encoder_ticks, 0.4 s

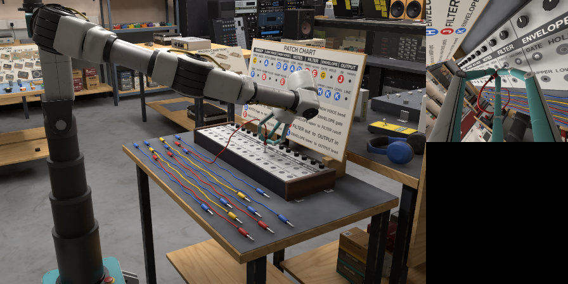R joints 69 37 -83 37 -55 79 -47, 675 -208 114, -3 64 -77, -81 -47 -36, 8, tips 0 -11 200, 6 4 199, -10 9 200. Torso joints 449. Base. Camera -19 -1448 607, 34 88 -34, 93 -37 -2
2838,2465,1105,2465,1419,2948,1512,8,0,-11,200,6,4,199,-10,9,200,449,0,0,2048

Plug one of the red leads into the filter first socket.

2833,2463,1105,2460,1419,2945,1507,0,0,-6,198,5,3,198,-5,3,198,449,0,0,2048
